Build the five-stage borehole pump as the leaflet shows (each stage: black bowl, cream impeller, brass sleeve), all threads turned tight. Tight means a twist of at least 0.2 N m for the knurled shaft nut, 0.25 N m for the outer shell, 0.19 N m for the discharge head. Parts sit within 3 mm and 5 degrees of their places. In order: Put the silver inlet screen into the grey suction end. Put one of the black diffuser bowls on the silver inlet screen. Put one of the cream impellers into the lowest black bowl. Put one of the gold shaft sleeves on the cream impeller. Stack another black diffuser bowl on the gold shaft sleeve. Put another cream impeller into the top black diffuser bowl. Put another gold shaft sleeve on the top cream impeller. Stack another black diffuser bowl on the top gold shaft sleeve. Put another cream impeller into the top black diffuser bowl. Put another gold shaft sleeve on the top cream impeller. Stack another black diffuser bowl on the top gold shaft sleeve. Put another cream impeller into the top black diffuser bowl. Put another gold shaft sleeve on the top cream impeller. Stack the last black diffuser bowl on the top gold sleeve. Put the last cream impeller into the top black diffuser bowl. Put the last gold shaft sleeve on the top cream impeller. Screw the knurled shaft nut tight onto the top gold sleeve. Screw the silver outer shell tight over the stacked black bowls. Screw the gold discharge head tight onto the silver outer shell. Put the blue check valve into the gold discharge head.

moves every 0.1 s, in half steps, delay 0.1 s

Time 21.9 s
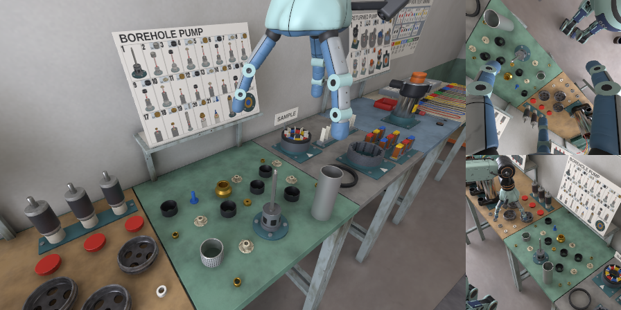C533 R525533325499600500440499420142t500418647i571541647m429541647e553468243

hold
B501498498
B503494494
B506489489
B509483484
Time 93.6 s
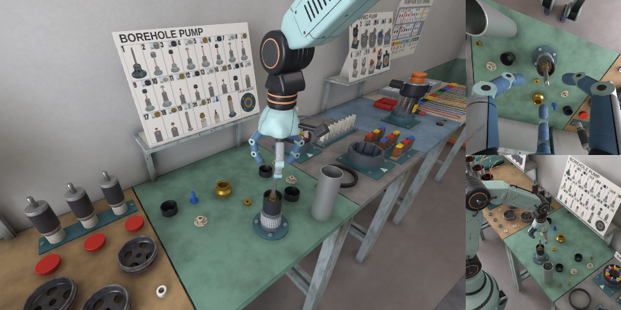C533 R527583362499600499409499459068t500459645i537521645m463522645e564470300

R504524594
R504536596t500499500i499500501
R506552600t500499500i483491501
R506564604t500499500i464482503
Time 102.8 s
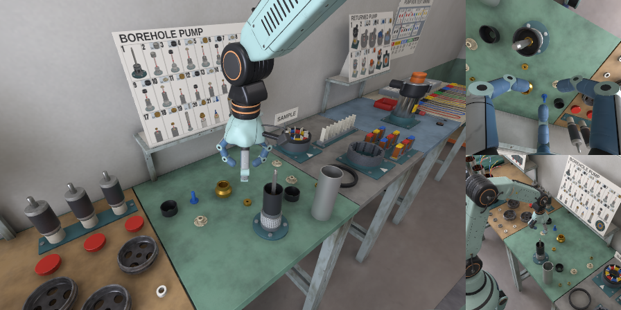C533 R506589360498600502413499452048t500468633i527516633m472516633e556474305

R422568507498488500500
R426570507500488500500
R430572505500488500500
R434576505500488500500
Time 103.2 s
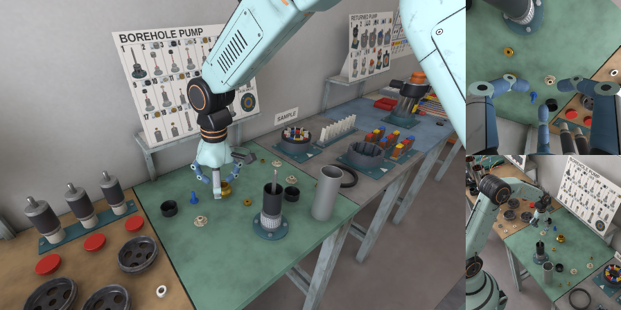C533 R487606362499600500418500443048t500468633i528516633m472516633e538488316

R442578505500488500500
R454576505500490500500
R468568505500494500500
R482552502
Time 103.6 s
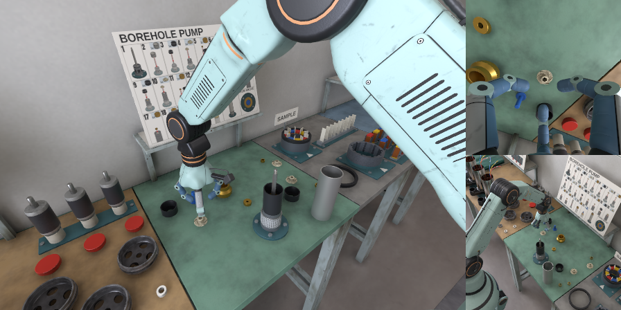C533 R477621363501600500422500437048t500468633i528516633m472516633e529499321

R492538500
R496520500
hold
hold
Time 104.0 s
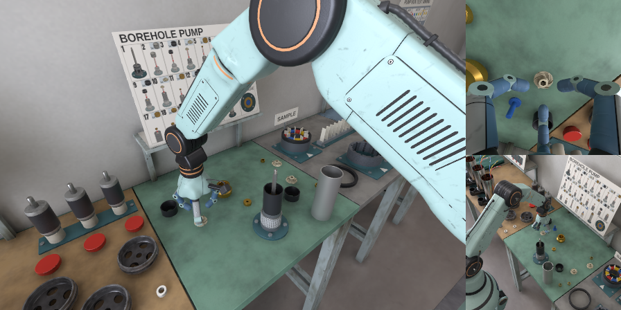C533 R475628363500600500422500437048t500468633i528516633m472516633e525505323

R502500500
hold
hold
hold
R500524500
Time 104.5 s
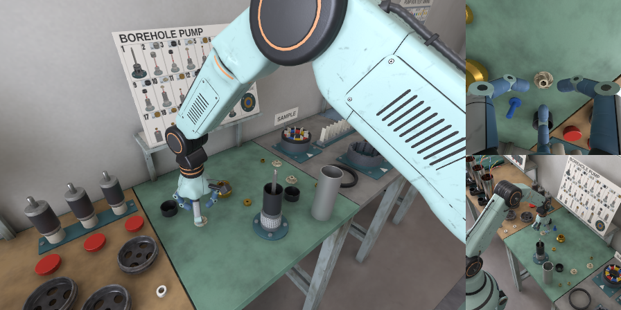C533 R476628363500600500422500437048t500468633i528516633m472516633e525505323

R502548500
R502548500
R500536500
R500518500
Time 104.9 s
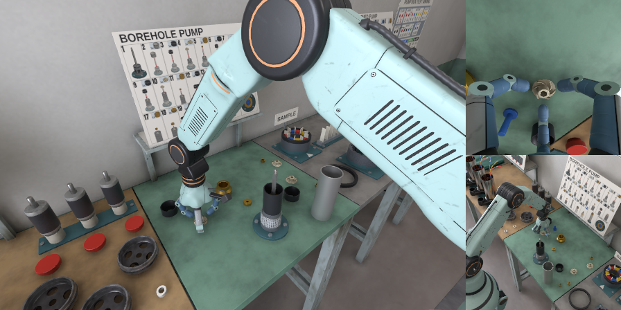C533 R476636363500600500422500437048t500468633i528516633m472516633e523509325

R500506500
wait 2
Rt500505500i496498500m504498500
hold
Ri496498500m504498500
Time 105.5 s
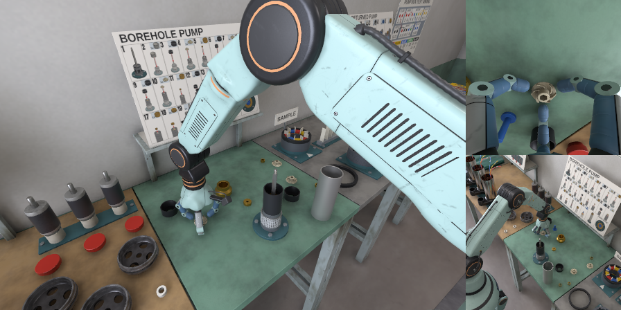C533 R476638363500600500422500437046t500469633i527516632m473516633e522510326

Rt500506500i496498500m504498500
Rt500506500i496498500m504498500
Ri496498500m504498500
Rt500499499i499499499m501499499
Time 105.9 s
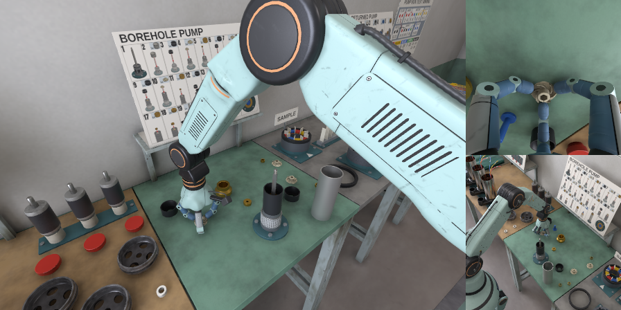C533 R476638363500600500422500437035t500475633i522513633m477513633e522511326

Rt500501498i496497497m504497497
Rt500504497i493496496m507496496
hold
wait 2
R500484500i494496497
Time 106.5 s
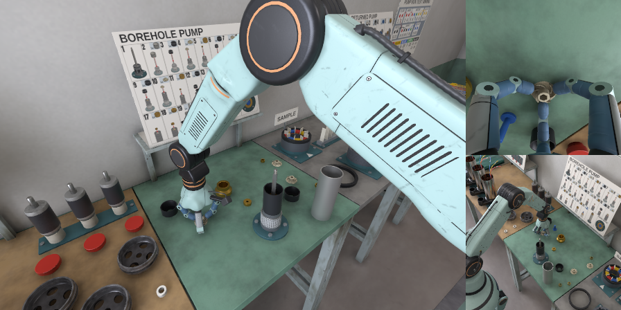C533 R476638363500600500422500437033t500475632i521513632m479512632e522511326

R504464500500498500500
R516446498500494500500
R530438498500492500500
R544426497500488500500
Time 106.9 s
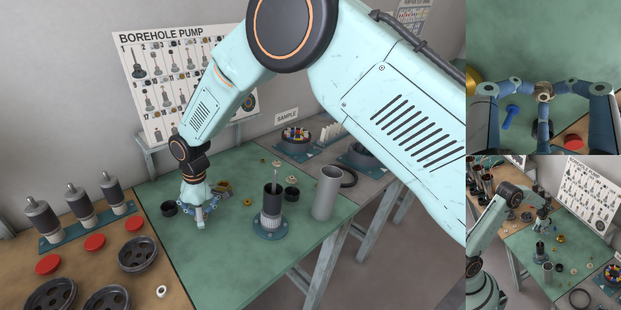C533 R477631363500600500424500435033t500475632i521512632m479512632e525505324

R556420495500484500500
R562418495500482498500
R564424493498480498500
R566426495498480498500
